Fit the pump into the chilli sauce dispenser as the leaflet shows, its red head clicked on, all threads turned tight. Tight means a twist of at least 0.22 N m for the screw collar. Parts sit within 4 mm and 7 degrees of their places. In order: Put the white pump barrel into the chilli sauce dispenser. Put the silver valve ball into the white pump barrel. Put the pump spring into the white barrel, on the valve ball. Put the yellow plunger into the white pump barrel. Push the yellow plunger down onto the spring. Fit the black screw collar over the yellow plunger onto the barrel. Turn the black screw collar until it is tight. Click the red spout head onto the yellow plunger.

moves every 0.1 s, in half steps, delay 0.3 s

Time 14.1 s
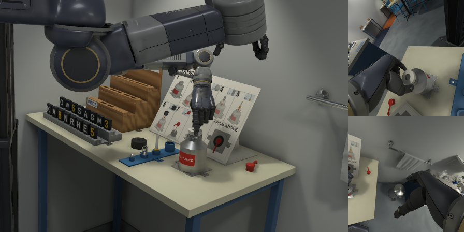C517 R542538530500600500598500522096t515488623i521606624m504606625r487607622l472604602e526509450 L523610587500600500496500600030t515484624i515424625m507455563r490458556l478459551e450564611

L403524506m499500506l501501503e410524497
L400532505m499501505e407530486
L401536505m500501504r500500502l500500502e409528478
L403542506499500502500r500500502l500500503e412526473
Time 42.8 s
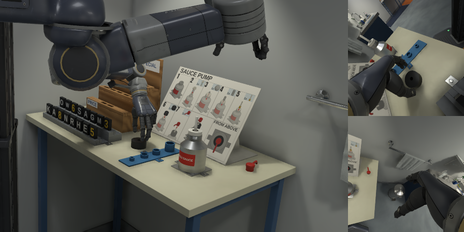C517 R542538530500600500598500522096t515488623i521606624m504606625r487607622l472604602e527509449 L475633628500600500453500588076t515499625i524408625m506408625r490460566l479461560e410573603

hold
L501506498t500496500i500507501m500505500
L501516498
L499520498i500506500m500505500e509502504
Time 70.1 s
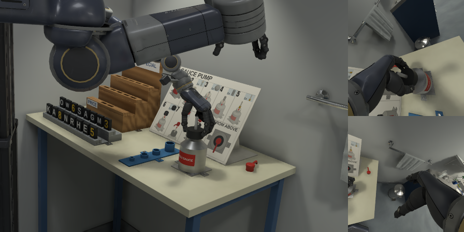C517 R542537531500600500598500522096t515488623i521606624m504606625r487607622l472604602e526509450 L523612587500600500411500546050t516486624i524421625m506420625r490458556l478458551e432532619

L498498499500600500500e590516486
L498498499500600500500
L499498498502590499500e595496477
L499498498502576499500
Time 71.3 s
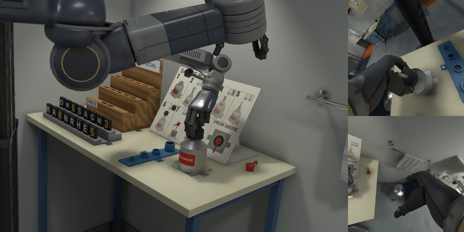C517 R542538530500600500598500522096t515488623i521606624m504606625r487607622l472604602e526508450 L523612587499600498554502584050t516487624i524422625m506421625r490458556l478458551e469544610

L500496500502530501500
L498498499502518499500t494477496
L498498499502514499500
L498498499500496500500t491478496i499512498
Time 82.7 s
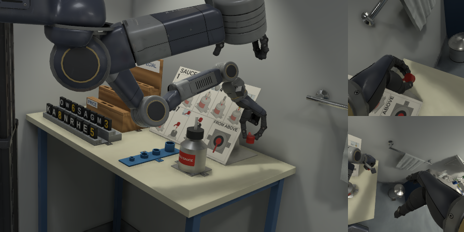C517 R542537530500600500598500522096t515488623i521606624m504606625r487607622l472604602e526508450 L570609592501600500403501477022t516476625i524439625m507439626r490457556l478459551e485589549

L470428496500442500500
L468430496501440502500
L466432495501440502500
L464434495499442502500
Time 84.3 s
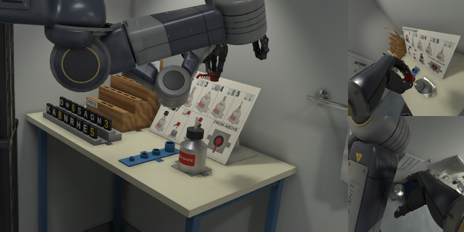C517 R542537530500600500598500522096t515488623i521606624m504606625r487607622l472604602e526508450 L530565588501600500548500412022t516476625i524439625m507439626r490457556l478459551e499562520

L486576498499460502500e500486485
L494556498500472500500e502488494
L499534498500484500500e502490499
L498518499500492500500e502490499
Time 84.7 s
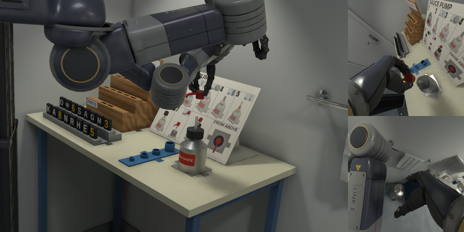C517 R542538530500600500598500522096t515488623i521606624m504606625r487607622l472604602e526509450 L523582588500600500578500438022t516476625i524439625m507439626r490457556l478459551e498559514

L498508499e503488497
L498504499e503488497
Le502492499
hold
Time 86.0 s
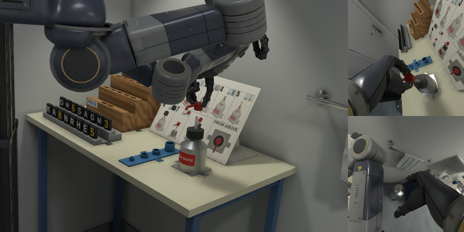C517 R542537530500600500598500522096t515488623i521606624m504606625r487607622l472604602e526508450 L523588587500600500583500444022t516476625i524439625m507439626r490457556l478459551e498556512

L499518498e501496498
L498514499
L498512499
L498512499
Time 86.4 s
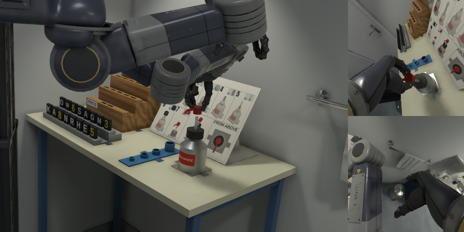C517 R542537530500600500598500522096t515488623i521606624m504606625r487607622l472604602e526508450 L523592587500600499582499443022t517476625i524439625m508439625r490457556l478459551e497556511

L498512499
L498512499
L498512499
L498510499
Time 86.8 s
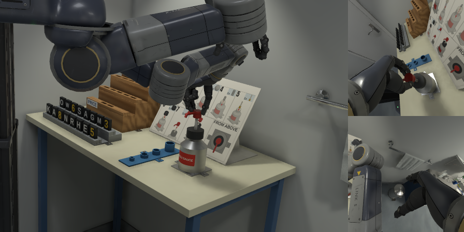C517 R542537530500600500598500522096t515488623i521606624m504606625r487607622l472604602e526508450 L523594587500600499582499443022t518476625i524439625m508439625r490457556l478459551e497557511

L498508499499500502500
hold
hold
L498516501500504500500
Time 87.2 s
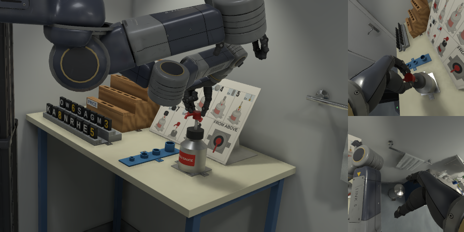C517 R542537530500600500598500522096t515488623i521606624m504606625r487607622l472604602e526508450 L523595587500600499582500443022t518476625i524439625m508439625r490457556l478459551e497557511

L496524501500506500500t501467487m497516492
L496530499498504499500
L496534501t500467488i497515494m498515494
L498530499
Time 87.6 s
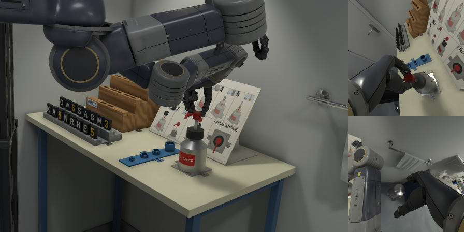C517 R542537530500600500598500522096t515488623i521606624m504606625r487607622l472604602e526508450 L523596587499600500581500442022t518476625i524439625m508440625r490457556l478459551e497558511

L498532499
hold
L498530499
L498522499e500502500
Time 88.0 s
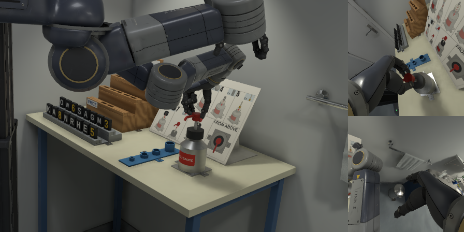C517 R541537529500600500598500522096t515488623i521606624m504606625r487607622l472604602e526508450 L522597587501600500580500440022t517477624i524439625m505441624r490457556l478459551e496559510

L498514499e501498498
L498508499
L496502499
hold
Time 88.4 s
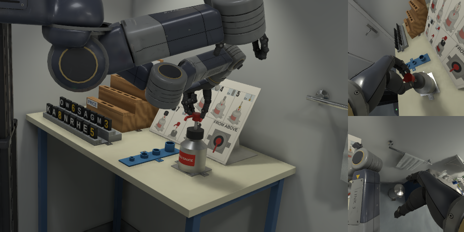C517 R542538529500600500598500522096t515488623i521606624m504606625r487607622l472604602e526509450 L522597587501600500580499441022t517477624i524439625m505441624r490457556l478459551e496559510

hold
L496504499500506500500
L498504501500510500500
L498504501500512500500
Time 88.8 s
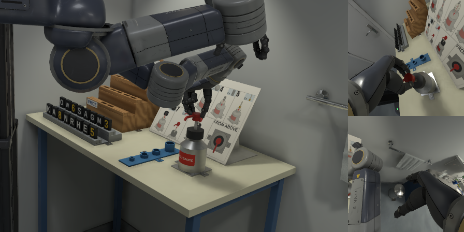C517 R542537530500600500598500522096t515488623i521606624m504606625r487607622l472604602e526509450 L522597587500600499580499441022t517476624i524439625m505440625r490457556l478459551e496558510

L498504501499510502500
L498504501500506500500
hold
hold
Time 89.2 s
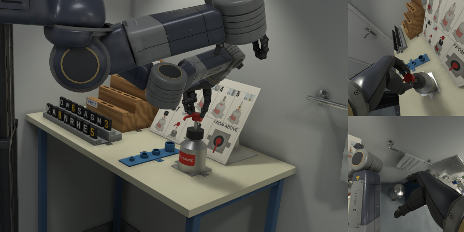C517 R542537530500600500598500522096t515488623i521606624m504606625r487607622l472604602e526509450 L522597588500600499577499436022t517476624i524439625m505440625r490457556l478459551e495559509

L496502499t501475493i498512497m500512495
Lt500491498i499504499m500504498
L498502499t500501500i500499500m500499500
L498498499t500502500i500498500m500498500
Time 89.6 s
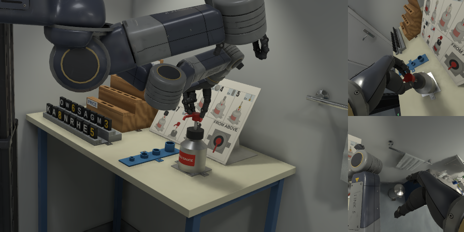C517 R542537530500600500598500522096t515488623i521606624m504606625r487607622l472604602e526509450 L522597588500600499575499434022t517476624i524439625m505440625r490457556l478459551e495559508

L498484499t500503500i500497500m500497500
L496464499t500503500i500496500m500496500
L487442495t499509500i500487500m500485500r500500503l500501502e507472496
L476428490t499515500i500480500m501478500r500501504l501502505e504466486
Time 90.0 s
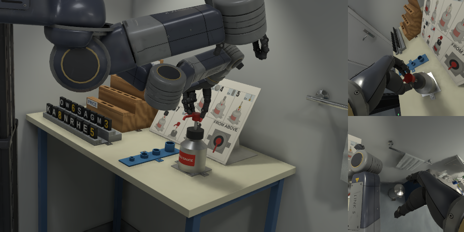C517 R542538530500600500598500522096t515488623i521606624m504606625r487607622l472604602e526509450 L522596588500600499575499434027t517479624i524437625m505438625r490457556l478459551e495559508

L458432479t498521500i500474500m501473500r500502507l500501504e492474475
L442444470t499514500m501481500r500501504e481476462
L444462471r500499503l500500502e478468457
L454480478r500500502e481478468
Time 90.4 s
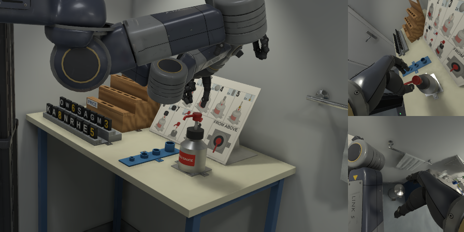C517 R542537530500600500598500522096t515488623i521606624m504606625r487607622l472604602e526508450 L519583586500600499575499434054t516490625i524421626m505421626r490458559l478460554e495553505

L469490486i500499500r500500502e488492482
L481496493l500500502
Lr500500502
L496498499
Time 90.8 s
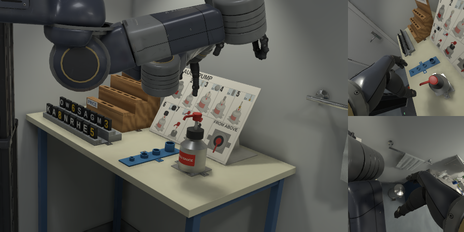C517 R542537530500600500598500522096t515488623i521606624m504606625r487607622l472604602e526508450 L509576581500600499575499434079t515501624i524407625m506406626r490458563l478460557e491549498

Lr500501501l501500501
Lr500501501
L498500499
Ll500501501
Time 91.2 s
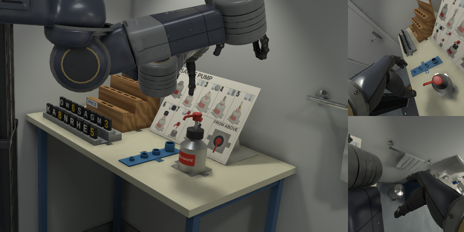C517 R542537530500600500598500522096t515488623i521606624m504606625r487607622l472604602e526509450 L507576580500600499575499434080t515501624i524406626m506406625r490459565l478460558e490548496

hold
hold
hold
hold
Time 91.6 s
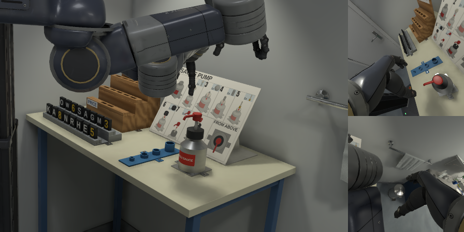C517 R542537530500600500598500522096t515488623i521606624m504606625r487607622l472604602e526509450 L507576580500600499575499434080t515501624i524406626m506406625r490460566l479461559e490549496

hold
hold
hold
hold
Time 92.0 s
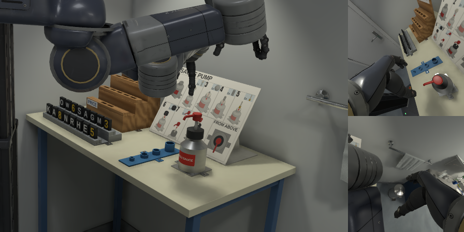C517 R542537530500600500598500522096t515488623i521606624m504606625r487607622l472604602e526509450 L507576580500600499575499434080t515501624i524406626m506406625r490460566l478461560e490549496

done
